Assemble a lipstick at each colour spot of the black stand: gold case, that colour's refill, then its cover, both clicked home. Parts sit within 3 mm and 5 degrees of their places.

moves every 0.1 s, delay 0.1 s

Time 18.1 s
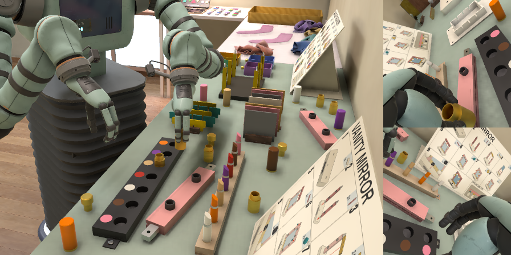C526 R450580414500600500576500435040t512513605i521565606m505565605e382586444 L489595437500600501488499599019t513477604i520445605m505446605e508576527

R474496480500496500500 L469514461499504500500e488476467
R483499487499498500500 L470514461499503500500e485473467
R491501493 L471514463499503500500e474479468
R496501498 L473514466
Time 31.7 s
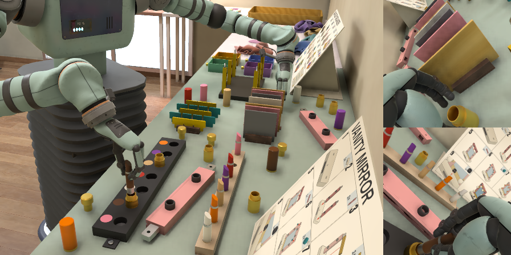C526 R468599410500600500587500450007t512528604i521547605m505549605e375569429 L574615557500600500508500600037t513485605i520436605m505436606e519558619

L498502500t499500500i500501500m500501500
Lt500496500i500503500m500503500
Lt500501500i500501500m500500501
Lt500501500
R499500500t502513496i498491497 Lt500498500i500502500m500503500
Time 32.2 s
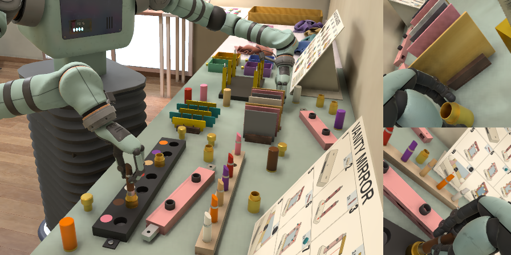C526 R468600410500600500587500450007t512528604i521547605m505549605e375570429 L574616557500600500508500600032t513482604i520438605m505438606e519559618

R499504500t502515495m500494497 Lt500496500i500505500m500506499
R499509501i497490496
R499511501 Lt500496500i500505500m500505500
R498512500 Lt500496500i500505500m500505500
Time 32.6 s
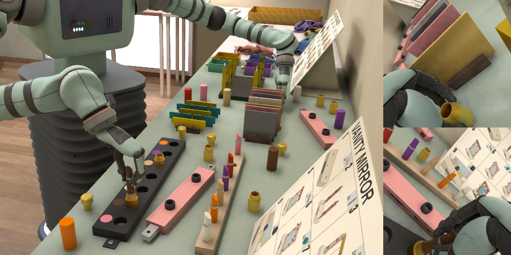C526 R468603410500600500587500450007t512528604i520546606m505549605e375571431 L574616557500600500508500600024t513479604i520442605m505443605e519559618

R499510500 Lt500499500i500505500
R499507501 Lt500498499i500501499m500501499
R499505501 Lt500491498i500503499m500503499
R498506500 Lt501485496i499504498m500505498
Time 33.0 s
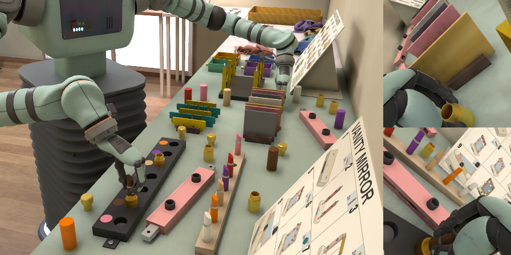C526 R468607410500600500587500450007t512528604i520546605m505548604e375573432 L574616557500600500508500600022t513479604i520445605m505445605e519559618

R498508500 Lt501485496i499506499m500506498
R498508500 Lt502486496i499508498m500507497
R498508500
Lm500508497
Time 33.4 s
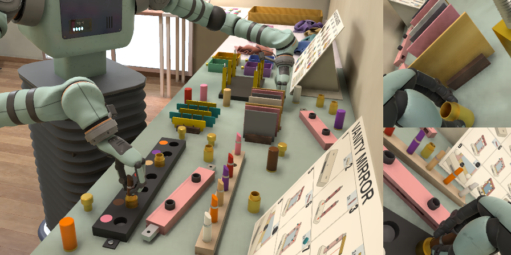C526 R468608410501600500587499450007t511528604i520546605m505548604e375573432 L574616557500600500508500600019t513477604i520445605m505446605e519559618

Rt503516495i499492497
hold
hold
hold
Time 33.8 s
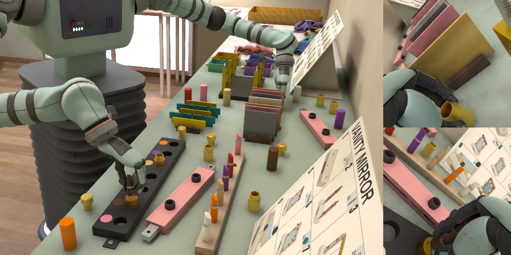C526 R468608410501600500587499450006t511528604i521545605m505549604e375573432 L574616557500600500508500600019t513477604i520445605m506446605e519559618

hold
L500498499
hold
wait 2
R498502500t501508498i498497499m500497499 L499490499t501487497i498507498m499506498
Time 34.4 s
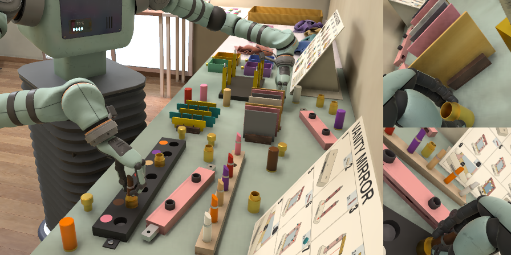C526 R468608410501600500587499450006t511528604i521544605m505549604e375573432 L574616557500600500508500600019t513477604i520445605m506446605e519559618

R498500500t500499500i500499500m500499500 L498480499t501488497
R499499500i500501500m500501500 L496467497i499506498
Rt500499500i500501500m500502500 L492456494t501491498i499505499m500504499
Rt500499500i500502500m500503500 L485453487500501500500t501490497m500505498
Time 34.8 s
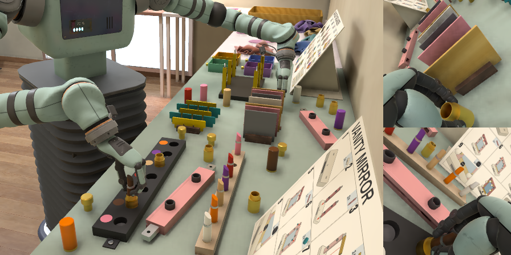C526 R468608410500600500587500450009t511526605i521546605m505549604e375573432 L574606555500600500507500600019t513477604i520445605m505446605e520551622

R498498500t500498500i500503500m500503500 L479456481t501489497i499506498
R498491500t501492500i500511500m500509501 L473464475500501501500
R499483500t501487500i500516500m500514501 L469472470500502501500
R500476500t501490500i500515500 L466480467
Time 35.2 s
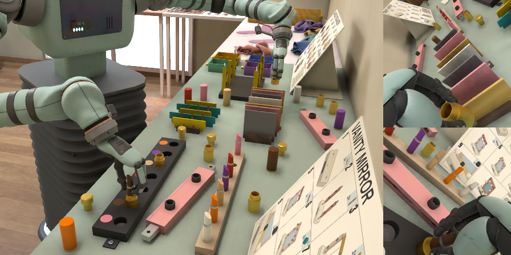C526 R468606410500600500587500450021t511521605i521553605m505556605e375572431 L564589546500600501509499600019t513477604i520445605m505446605e522540623

R503473501i499509500m501506500 L464487465499501500500
R517477501i499504500 L462494464499502500500
R534483501 L462498464
R546490501 L463501463499502501500
